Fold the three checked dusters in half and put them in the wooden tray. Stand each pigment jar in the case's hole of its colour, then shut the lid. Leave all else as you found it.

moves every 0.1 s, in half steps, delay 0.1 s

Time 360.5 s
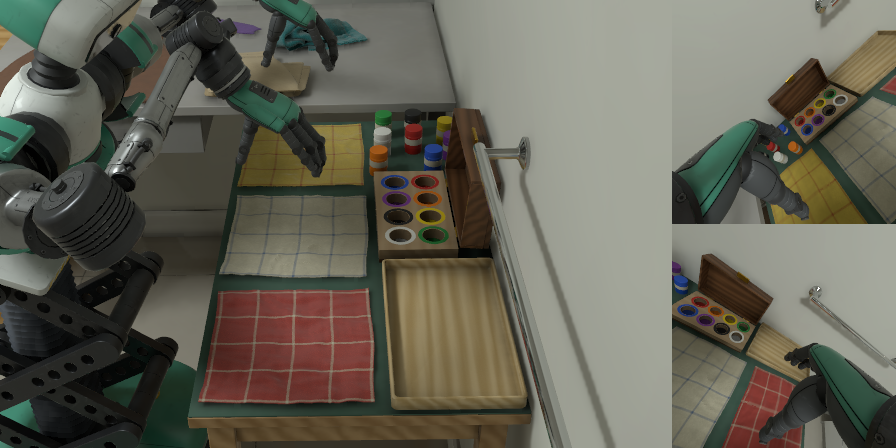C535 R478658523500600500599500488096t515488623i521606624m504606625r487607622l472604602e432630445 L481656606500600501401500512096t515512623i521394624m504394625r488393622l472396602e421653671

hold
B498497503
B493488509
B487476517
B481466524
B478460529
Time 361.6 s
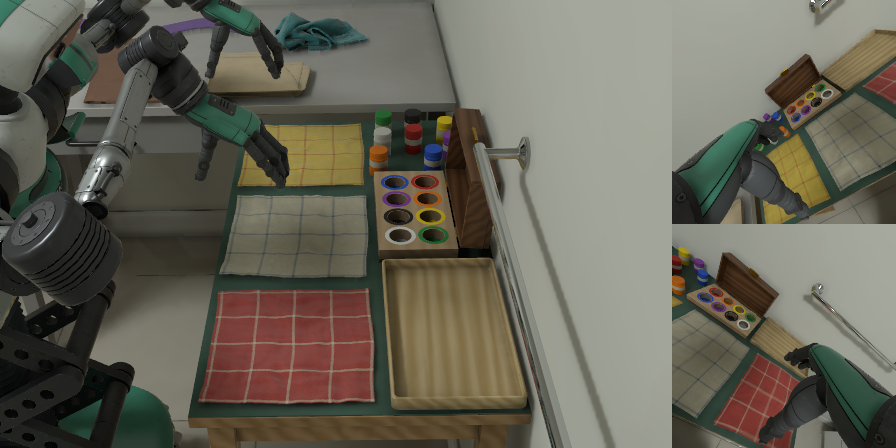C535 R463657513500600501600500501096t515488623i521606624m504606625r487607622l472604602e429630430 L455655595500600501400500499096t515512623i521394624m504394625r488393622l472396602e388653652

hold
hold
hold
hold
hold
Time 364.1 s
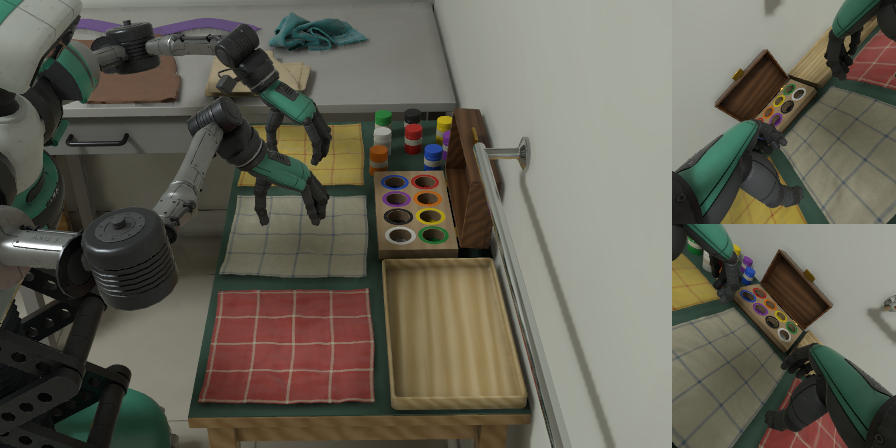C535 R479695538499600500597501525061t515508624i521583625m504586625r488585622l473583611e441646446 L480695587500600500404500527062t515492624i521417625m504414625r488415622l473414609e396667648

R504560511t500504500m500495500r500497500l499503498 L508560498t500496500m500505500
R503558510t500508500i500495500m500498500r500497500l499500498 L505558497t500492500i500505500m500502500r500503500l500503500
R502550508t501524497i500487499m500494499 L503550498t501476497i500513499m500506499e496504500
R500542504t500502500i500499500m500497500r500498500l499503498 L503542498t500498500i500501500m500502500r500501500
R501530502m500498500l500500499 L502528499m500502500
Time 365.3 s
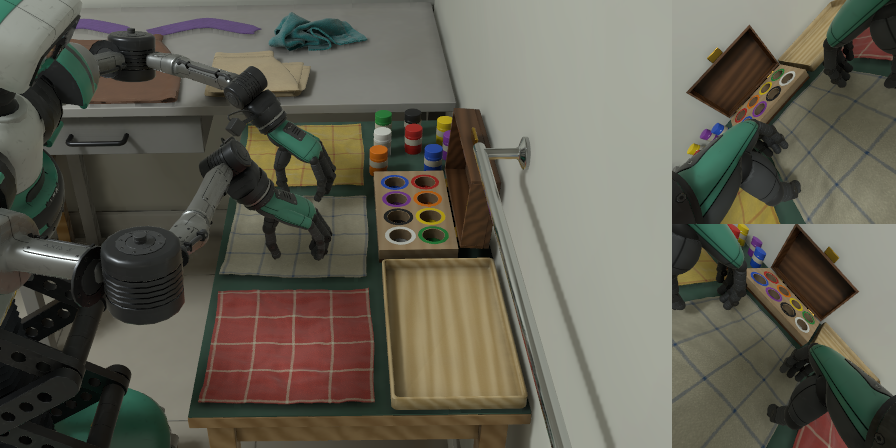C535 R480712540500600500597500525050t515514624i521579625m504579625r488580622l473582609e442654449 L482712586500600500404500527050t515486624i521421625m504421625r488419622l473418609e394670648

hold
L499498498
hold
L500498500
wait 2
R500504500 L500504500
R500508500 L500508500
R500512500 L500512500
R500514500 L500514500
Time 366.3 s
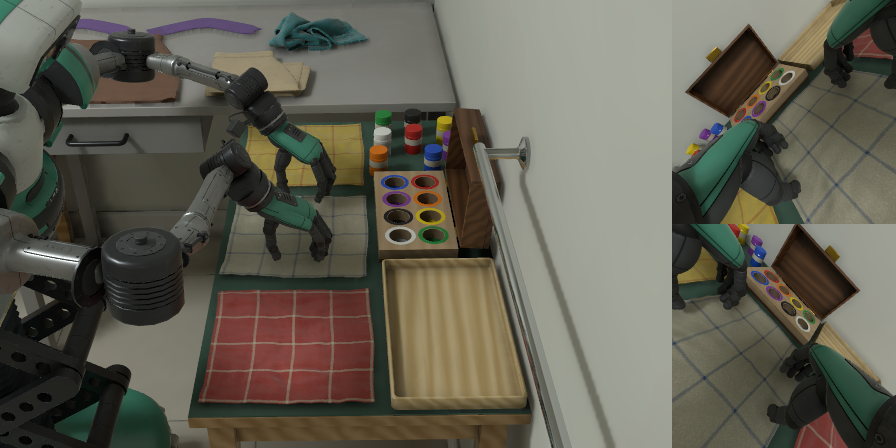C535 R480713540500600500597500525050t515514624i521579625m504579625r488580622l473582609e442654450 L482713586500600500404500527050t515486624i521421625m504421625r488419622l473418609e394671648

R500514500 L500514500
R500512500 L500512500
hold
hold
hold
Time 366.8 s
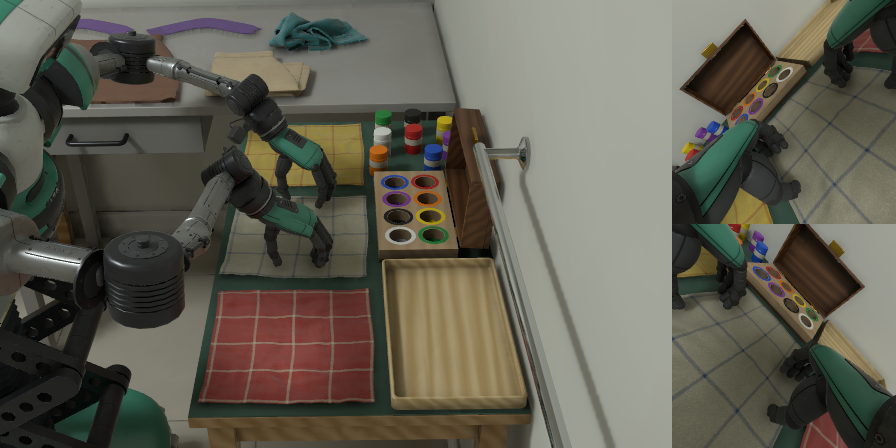C535 R481716540500600500597500525050t515514624i521579625m504579625r488580622l473582609e442656450 L482716586500600500404500527050t515486624i521421625m504421625r488419622l473418609e394672648

hold
R499502498 L499504498
R499506498 L499506498
R500506500
hold
L500500500
hold
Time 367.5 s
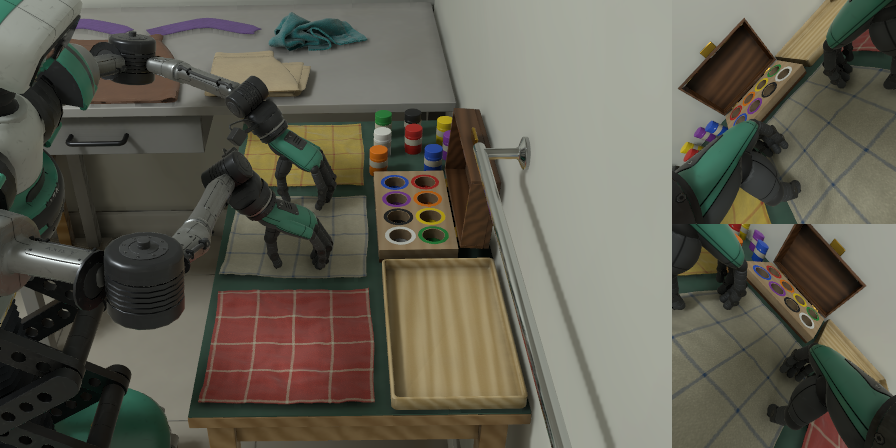C535 R481717540500600500597500525050t515514624i521579625m504579625r488580622l473582609e442656450 L482717586500600500404500527050t515486624i521421625m504421625r488419622l473418609e394672648

hold
R500502500 L500504500
R500506500 L500506500
hold
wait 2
R497506499499500498500 L498504501499500498500
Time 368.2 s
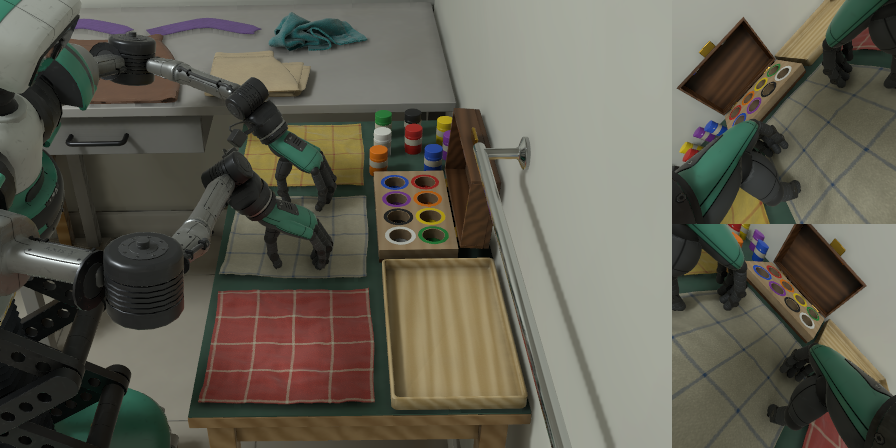C535 R481717540500600500597500525050t515514624i521579625m504579625r488580622l473582609e442656450 L482717586500600500404500527050t515486624i521421625m504421625r488419622l473418609e394672647

Rt500502500i500498500m500498500r500498500l500498500 L498504501498500497500t500498500i500502500m500502500r500503500l500502500
Rt501511499i500495500r500494500l500494500 Lt501490499i500504500r500507500l500506500
R500506500t502521496i500489499m500494499 L500506500499500498500t501482497i500509499m500504499
Rt502528494i500486498m500493499r500495500l500495500 Lt502476495i500511498m500505499l500505500
Ri500487498m500493499r500496500l500496500 Lt500501500i500499500m500502500r500499500l500499500
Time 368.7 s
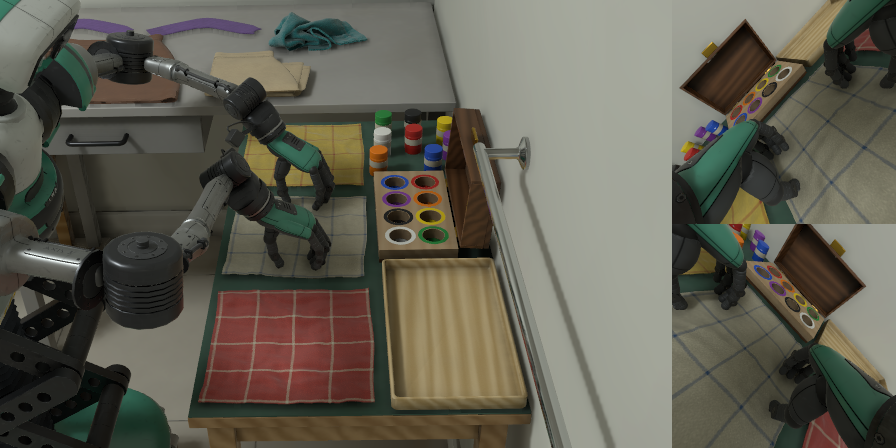C535 R480717540501600500597499525027t516531622i521572625m504574624r488574622l473576609e443656450 L482717586502600499404502527033t515475623i521429624m504425624r488426622l473424609e393672648

Rt499487503i500503501m500501501r500502500l500502500 Lt500507502i500496501
R497504499500500500500i500507501m500504501 Lt499513503i500493502m500498502
Ri500509501 Lt499511502
Rt499489501i500508500 Lt499511501i500499500
Rt499489501i500505500 Lt499512502
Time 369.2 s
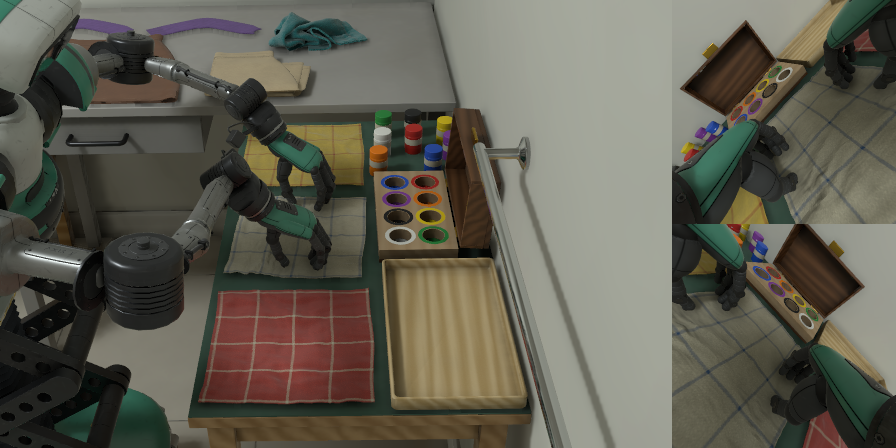C535 R481717540501600500597499524035t516526623i521576625m504575625r488576622l473578609e443656450 L482717586502600499404503527037t515476624i521424626m504425626r488424622l473422609e393672648

R500500500500500500500t499488501i500503500 L500500500t499513501
Rt499488501 Lt500513501m499499500
Rt499490501i500499500 Lm500500499
Rt499492501i500497500 Lt500507500
Lt500505500
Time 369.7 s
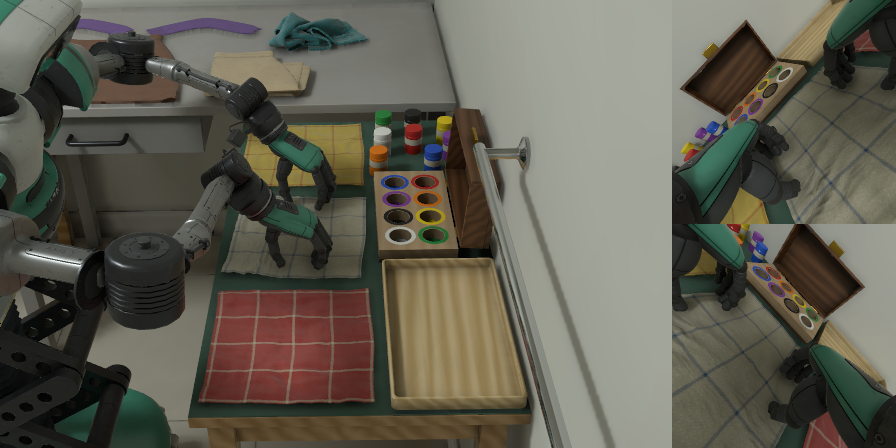C535 R481717541501600501597499524045t515517624i521578625m504575625r488576622l473578609e443656450 L483717586502600499404502527046t515486625i521424625m504425625r488424622l473422609e394672648

Ri500498500
Rt499494500i500501500m500502500r500502500l500502500 Lt500505500i500498500m500498500r500498500l500498500
R497500499t499493500l500503500 Lm500497500r500497500
R497496499t499495500l500502500 L497500499l500498500
R496494498t499494499i500502500m500503500r500503500l500503500 Lt500506500i500498500m500497500r500497500l500498500
R495492499t500500499m500502500r500502500l500502500 L496498500t500505500i500498500l500498500
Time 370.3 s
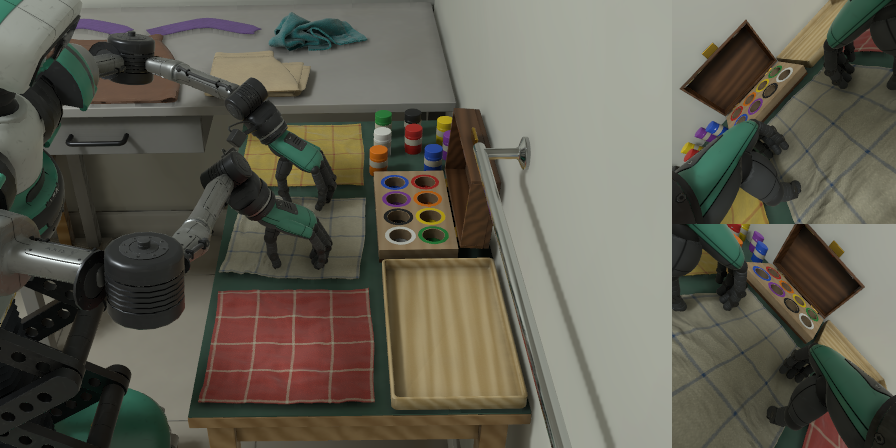C535 R481717540501600500597499525052t514510625i521577625m504577625r488578622l472580609e442656450 L482717586502600499404502527050t515487624i521423625m504422625r488421622l473420609e394672648

R490494499t500503500 Lr500499500
R486496496t501505500 Lt500501500
R486500496 Lt500497500
R492506498 L500502500t500495500
R496508500 L500504500
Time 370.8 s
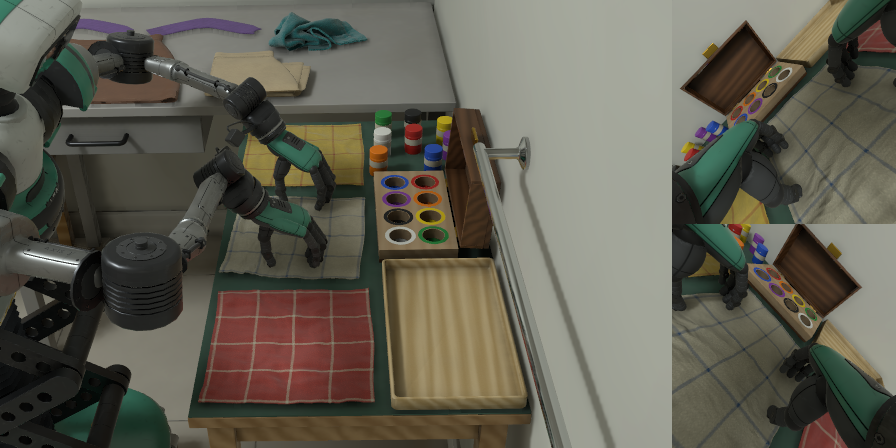C535 R478716540501600501597499524050t515513624i521579625m504579625r488580622l472582609e442656449 L482717586502600499404502527054t515490624i521421625m504420625r488420622l473418609e393671648

R498508501 L500504500
R500508500 L500506500t500496500
hold
Lt500495500
Lt500495500
Ri500499500r500499500l500499500 Lt500496500i500501500l500501500
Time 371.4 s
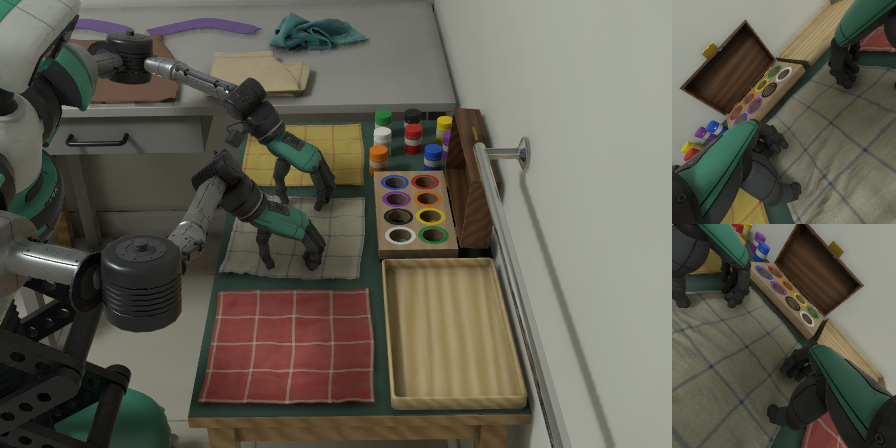C535 R478717540501600501597499525050t515514624i521579625m504579625r488580622l472582609e442656449 L482717586502600499404502527052t515488624i521421625m504420625r488420622l473418609e393672648

Rt500506500i500494500m500494500r500494500l500494500 Lt500493500i500506500m500506500r500506500l500507500
Rt500512500i500488500m500488500r500488500l500488500 Lt500488500i500512500m500511500r500512500l500512500
Ri500489500m500488500r500489500l500489500 Li500511500m500511500r500512500l500511500
R503504501t500500501i500495500m500495500r500495500l500495500 Lt501492499i500502499m500499500r500505500l500503500
Rt500502500i500499500r500495500l500495500 Lt502475495i500509498m500503499r500503500l500503500
Rt502522495i500489497m500495498r500494500l500494500 Lt501497499i500501500m500501500r500502500
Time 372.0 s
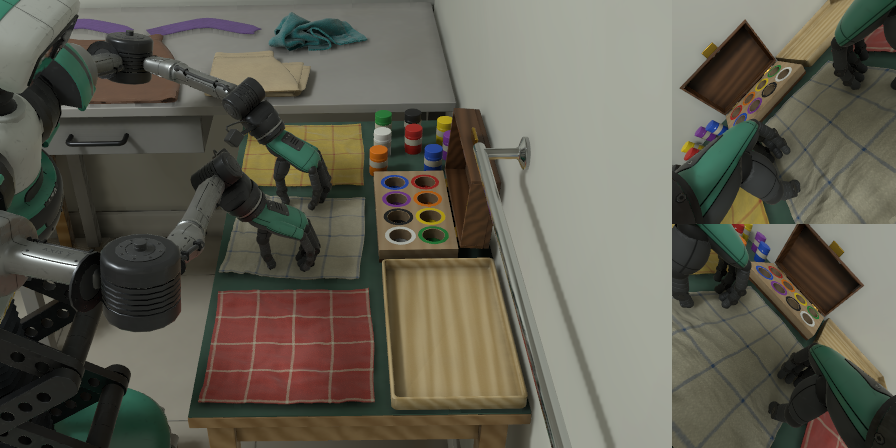C535 R477717540501600500597499525036t514517625i521568625m504568625r488568622l472570609e442656449 L481717586501600499404502527038t515483624i521432625m504428625r488431622l473429609e393672648

Rt501505499i500498500m500498500r500499500l500499500 Lt502480496i500510498m500507499r500505500l500505500
Rt501510499i500497500m500498500r500499500l500499500 Lt500504501i500498501m500501501r500501500l500501500
Rt502520494i500491498m500494499r500496500l500496500 Lt500495500i500501500r500502500l500502500
Rt504535486i499481493m500489496 L500502500t502480495i500509498m500505499r500503500l500503500
Rt503531488i499483494m500490497r500494500l500494500 Lt504463484i499520492m500510496
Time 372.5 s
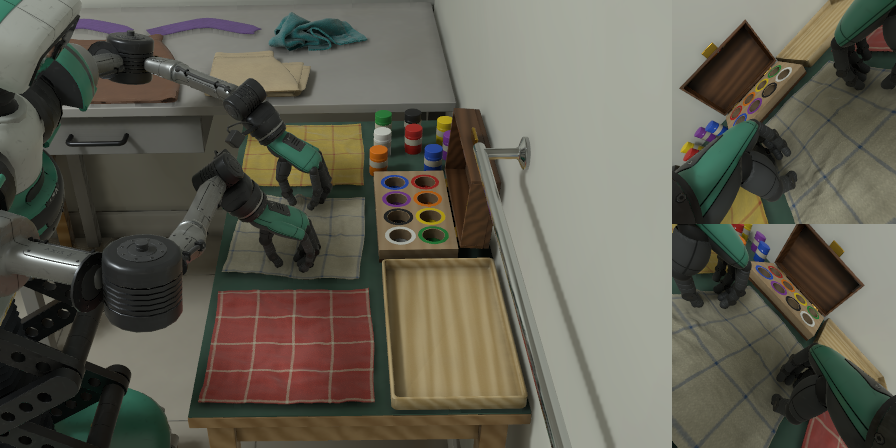C535 R478717540501600500597499525002t517541620i521555623m504560623r488562622l472563609e442656449 L482717586502600499404502527021t516471623i521438624m504433625r488435622l473434609e393672648

Rt498485505i500512503m500506502r500505500l501505500 Lt504464484i499519493m500511496r500504500l500504500
Rt498480506i501513503m500510504 Lt502483492i499511496m500508498r500505500l500504500
Rt498477506i501514503m500511503 Lt501491497i500509498m500502501l500504500
Rt499488502i501512501m500505501l500503500 Lt500498500i500506499m500501501r500504500l500504500
Rt499491501i500506500m500501500 Lt500503502i500504500m500500501r500504500l500504500
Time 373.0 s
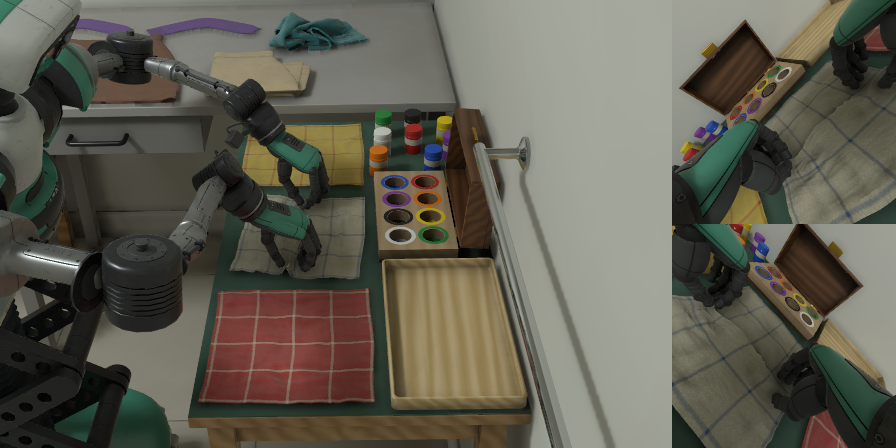C535 R478717540501600501597499524025t515529624i521570626m504568626r488566622l473568609e442656449 L482717586502600499404502527000t516457620i521443624m504441623r488442622l472440609e393672648

R500500500i500502500 L500500500l500504500
Ri500496500m500499500 Lm500501501r500503500
Ri500494500 Ll500502500
Lt500499500i500503500
Lm500501500r500501500l500501500
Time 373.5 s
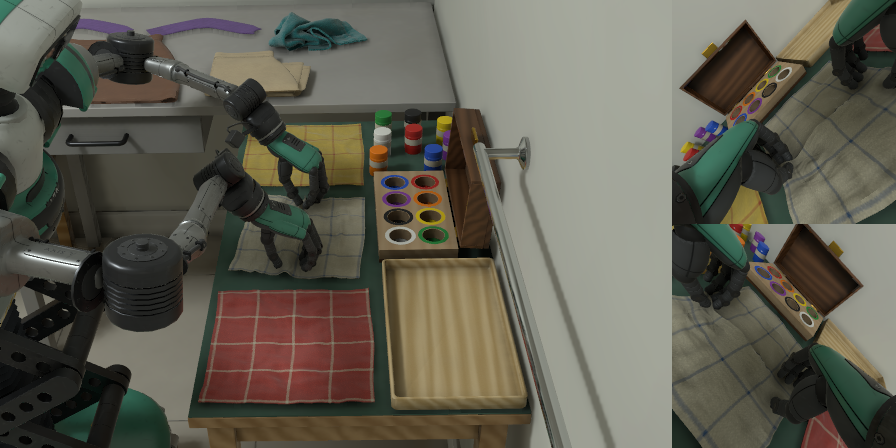C535 R478717540501600500597499524028t515524625i521567626m504567626r488567622l473569609e442656449 L482717586502600499404502527002t516460622i520445624m504441625r488446622l472444609e393672648

Rt500498501 Lt500498500
Rt500498500 L497502499499500498500t500500501i500501500r500499500l500499500
Rt500499500 L497504499500500496500t500503501i500497500m500499500r500496500l500495500
Lt499511502i500490501m500493501r500489500l500491500
Rt501500500 Lt500511502i501489501m500492501r500491500
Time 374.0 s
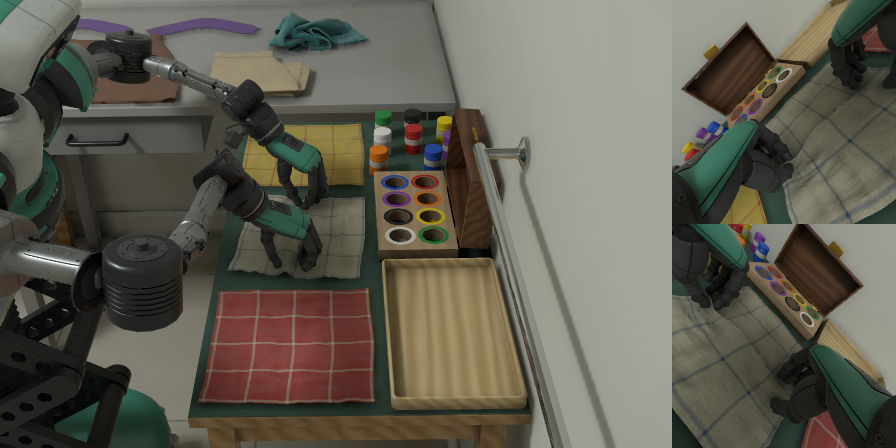C535 R478717540501600500597499525027t515525625i521566626m504567626r488567622l473569609e442656449 L482717586504600499404504527004t515462623i520443625m504441624r488442622l472440609e392671648

L498502501t499513502i501489501m500492501r500492500l500492500
Rt501500500 Lt500512502i501492501m500494501
Rt501501500 Lt500512502i500496500
Lt500512502i500499500r500498500l500498500
Rt501502500 Lt500515502i500499500m500497500r500497500l500497500
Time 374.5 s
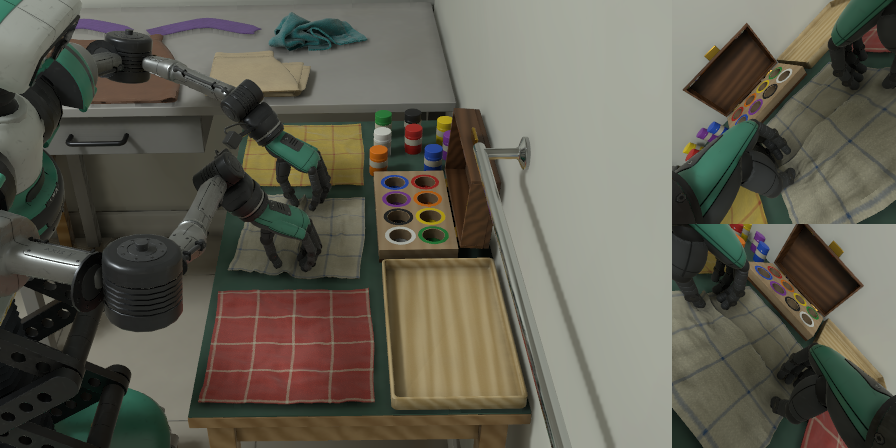C535 R478717540501600500597499525026t515525625i521566626m504567626r488567622l473569609e442656449 L482717586504600499404504527022t515469624i521432626m504432626r488434622l472432609e392671648

Lt500515501m500499500r500497500l500497500
Lt500515501
Rt501502500 Lt500514501r500498500l500498500
Rt501503500 Lt500515501i500497500m500498500r500497500l500497500
Lr500497500l500497500
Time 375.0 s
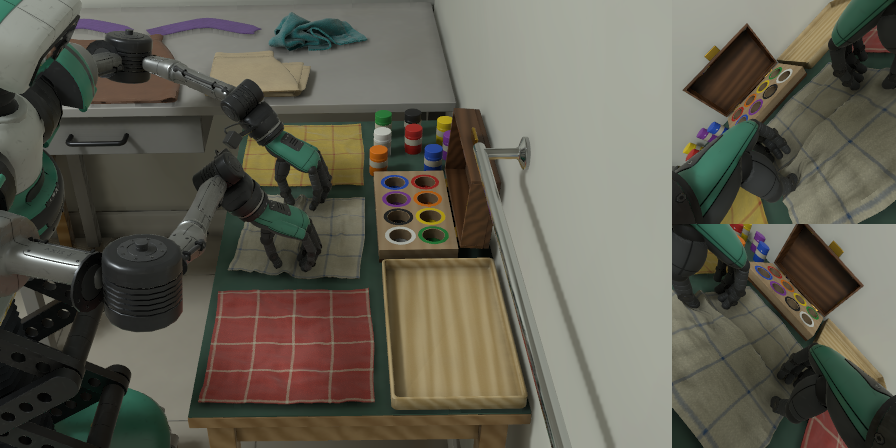C535 R478717540501600500597499525026t515526625i521566626m504567626r488567622l473569609e442656449 L482717586504600499404504527031t515477624i521431626m504431626r488430622l472428609e392671648

Rt501503499 Lt501513501
Rt501503499 Lt501512501i500498500m500498500r500498500l500498500
Rt501503499 Lt501514500i500497500m500496500r500497500l500497500
Ll500497500
hold
Rt500501500 Lt501512500i500498500m500498500r500497500l500497500
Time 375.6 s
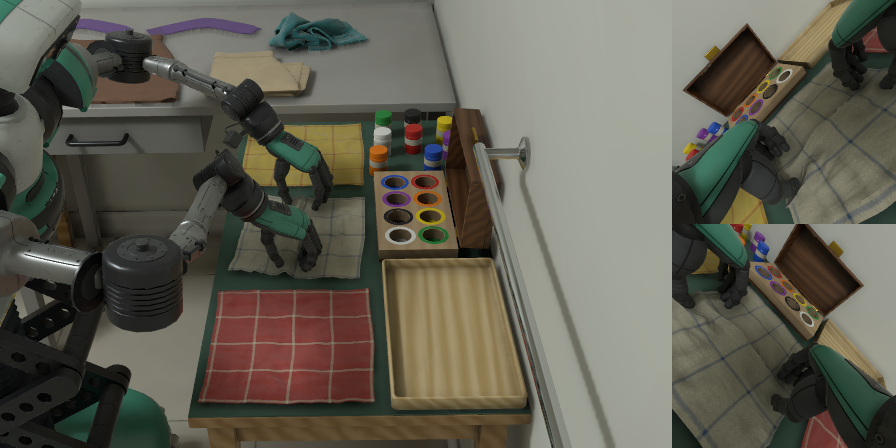C535 R478717540501600500597499524023t516529624i521566626m504567626r488567622l473569609e442656449 L482717586504600499404504527043t515484624i521426626m504426626r488426622l472424609e392671648

Lt501512500i500497500m500497500r500497500l500497500
Rt499500500 Lt501511500r500497500l500497500
Rt499499500 Lt501512500i500496500m500496500r500496500l500496500
Ll500497500
hold
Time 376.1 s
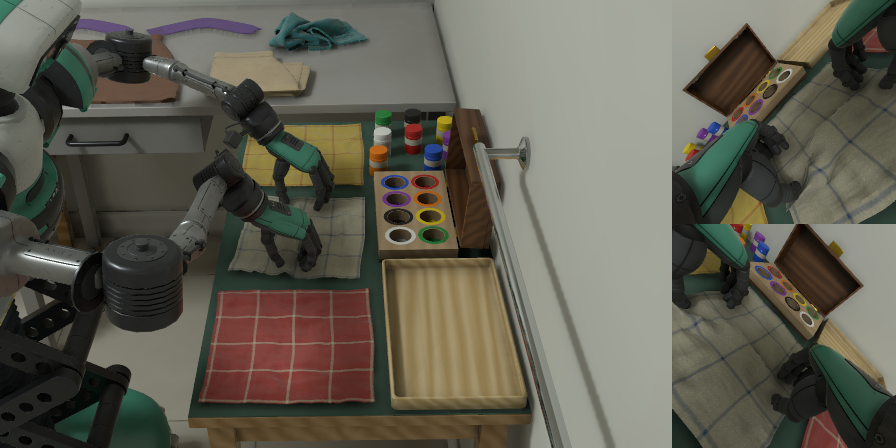C535 R478717540501600500597499524023t515529624i521566626m504567626r488567622l473569609e442656449 L482717586504600499404504527052t515488624i522421626m504421626r488421622l472418609e392671648

Rt500499500 Lt501509500
hold
Rt500498501 Lt501508500
Lt501507501
hold
Rt499498500 Lt501506501
Rt499497500i500501500r500501500
R501500502501500497500t499495500i500502500m500502500r500503500l500502500 L498506501t501506500
R503498501501500495500t500497500i500501500m500501500r500501500l500501500 L500504500499500503500
R503498501t500492500i500505500m500505500r500505500l500506500 L501504502500500504500t501505500
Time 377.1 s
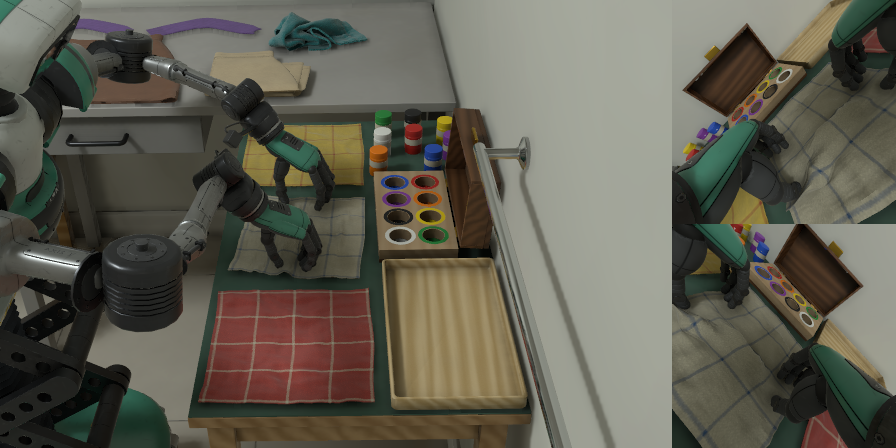C535 R478717540502600501597497525027t514526624i521567626m504568626r488568622l473570609e442656449 L482717586504600499404504527052t515488625i522421626m504420626r488420622l472418609e393671648

R505498501t500492500l500505500 L503502501501500506500
R505500501499500503500 L502502499501500506500t500503500
R503500501499500505500t500497500 L502502499503500505500t499504499i499501499m500501499r500501500l500501500
R501502502498500508500t501502500 L500504500502500503500t500486499i499508499m500504499r500506500l500506500
R500504500498500508500 Lt501469494i499515497m500508498
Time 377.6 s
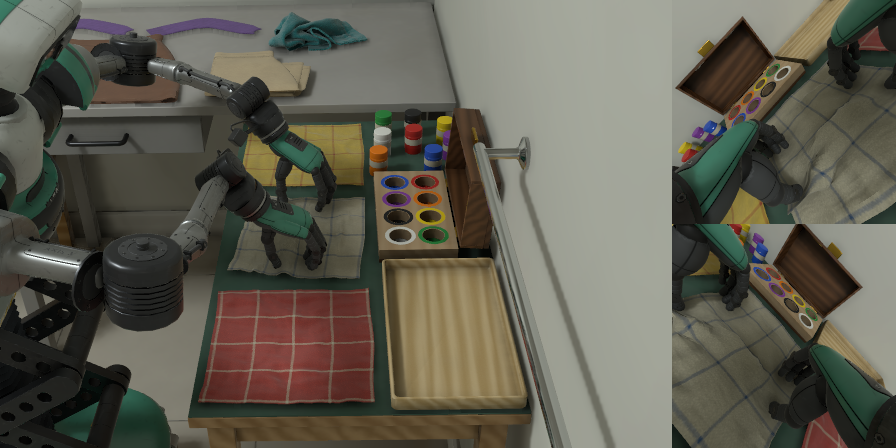C535 R479717540501600501597498524039t514518624i521572626m504572626r488572622l473575609e442656449 L482717586499600500404499527056t516492625i521421626m504420625r488420622l472418609e395673647

R500504500 Lt503457489i500521496m500512498r500505500l500505500
Rt500502500 Lt502470491i500517496m500513498r500507500l500507500
Rt500501500m500501500 Lt501491498i500509499m500510500r500509500l500509500
Lt499509505i500501502m500507501r500511500l500511500
Lt498512505i500500501r500509500l500509500
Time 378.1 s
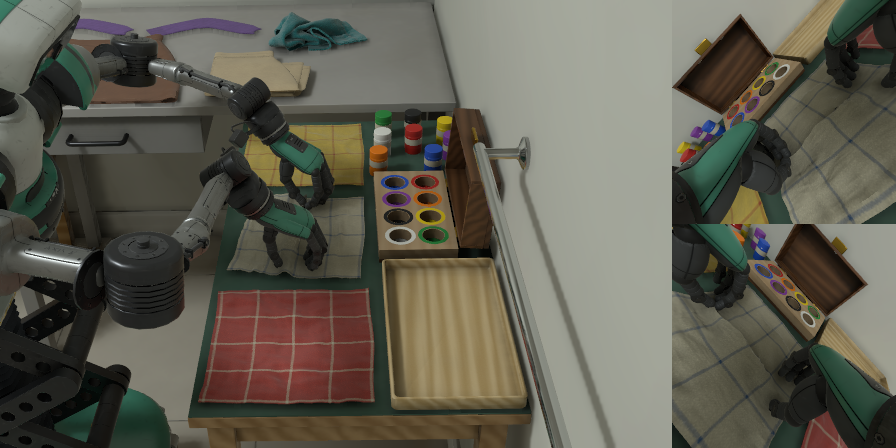C535 R479717540498600500597502524036t515521624i521572626m504572625r488572622l473575609e443656450 L482718586498600501404498527001t517454617i521441622m504434623r488432622l472430609e395673647

Lt498511505i500499502r500507500l500507500
Lt499507502m500503500r500506500l500505500
Ri499501499 Lt499510503i500492502m500497501r500495500l500496500
Lt500514502i500486501m500489501r500490499l500487500
Rm500501500 Lt500517501i500477500m501481500r500484500l500484500
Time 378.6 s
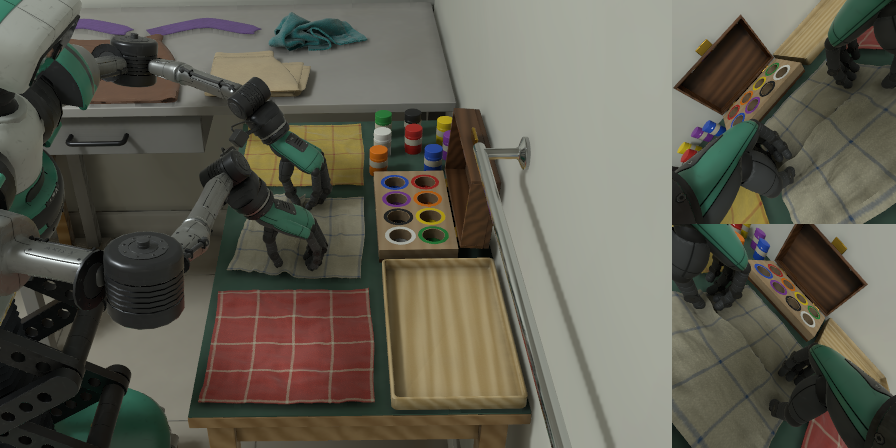C535 R479717540498600500597502524036t515521624i521572625m504572625r488572622l473575609e443656450 L482717586498600501404498527017t515470624i521439625m504436625r488438622l472437609e395673647

Rt500504500i500498500m500497500r500496500l500497500 Lt500496500i500499501m500501501r500506500l501506500
Rt500505500i501497501m500495500r500494500l500496500 Lt500492500i500502501m500503501r500505500l501505500
Rt500505500l500496500 Lt500492500i500503501m500504501r500506499l501504499
R500504500t500505500i500496500m500495500r500494500l500495500 Lt500494500i500505499m500500499r500505499l500503499
Rt500504500i500495500m500495500r500494500l500495500 Lt500496500i500507500r500505500l500505500
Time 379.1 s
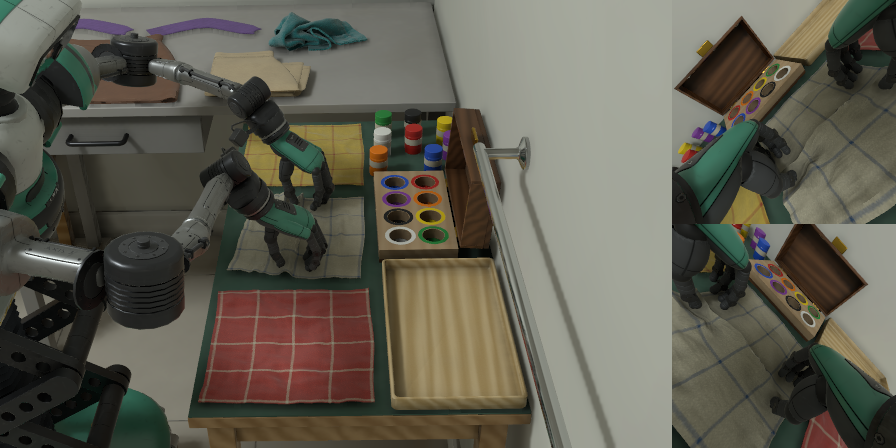C535 R480717540498600500597502524029t515526624i521570626m504569625r488567622l472571609e443656450 L482717586499600501404498527026t515471624i521432626m504429626r487436621l473433609e395673647

Rt500504500i500494500m500495500r500494500l500495500 Li500506500r500504500l500505500
Rt500504500m500495500r500494500l500495500 Lt500496500i500501499r500505500l500505500
Rt500504500i500498500m500495500r500494500l500494500 Lt500496500r500505500l500505500
Rt499504500m500495500r500494500l500494500 Lt500496500l500505500
Rt499505500m500495500r500494499l500494500 L498504501t500496500r500505500l500505500
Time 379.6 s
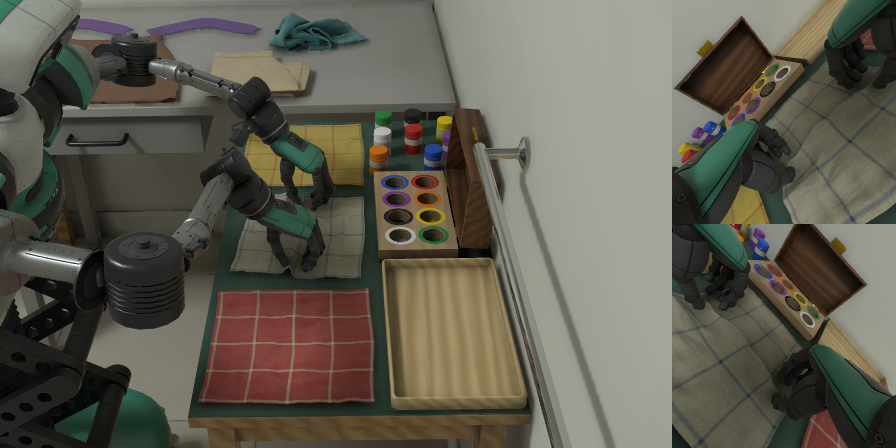C535 R480717540499600500597501524019t516531625i521569626m504562625r488558622l472563609e443656450 L482717586498600500404498527020t515465624i521432625m504428625r487444622l472441609e395673647

Rt500505500i500498499m500495500r500494499l500494500 Lt500496500i500499500r500505500l500505500
Rt500505500m500495500r500494500l500494500 Lt500495500m500499500r500505500l500505500
Rt500505500m500495500l500494500 Lt500495499r500505500l500505500
Rt500505500i500498500m500495500r500495500l501494500 Lt500494499r500504500l500505500
Rt500506500m500494500l501494500 Lt500493499
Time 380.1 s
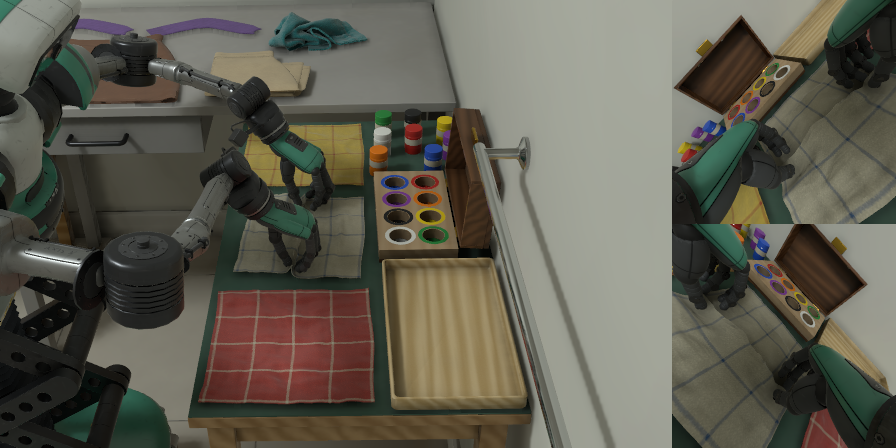C535 R479717540498600500597502524010t515537625i521569625m504555626r488550622l472554610e443656450 L482717586498600501404498527018t515461625i521430625m504427625r487451622l472448609e395673647

Rt500508499m500498499
Rt500507499 Lt500496500i500499500
Rt500507499m500500499 Lt500497500m500499501
Rt501512495i500493498m500494498r500507500l500507500 Lt500497500
Rt504528485i500483495m501488495 Lt501490496i500505499m500502500r500480500l499486501
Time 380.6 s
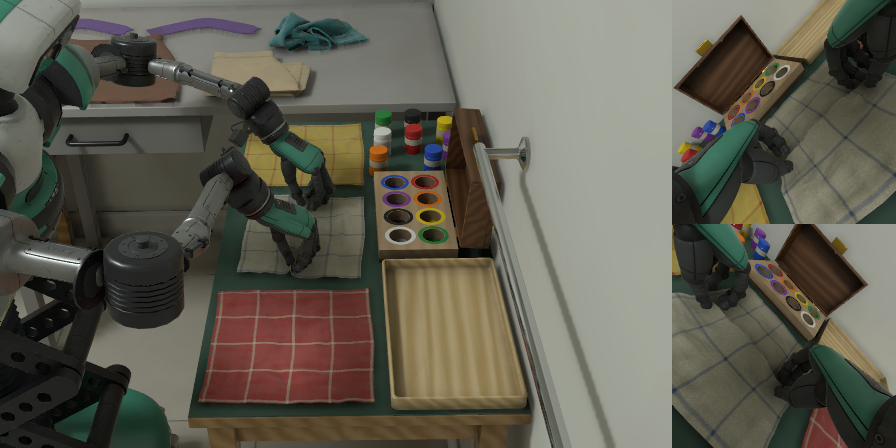C535 R479717540498600500597502524004t515542625i521568626m504556626r488547621l473549610e443656450 L482717586498600501404498527012t515456625i521430625m504427625r487453622l472451609e395673647

Rt507541472i499476491m501484492 Lt503473485i500515496m500508498l500480500
Rt506541471i499478491m502483492 Lt506461472i499523492m500512496
Rt506539473 Lt505468475i499520492m500512496l501491499
Rt506537474m504487493 Lt506475481r500499500
Ri500478491m504486493r500500501l500499500 Lm501505499
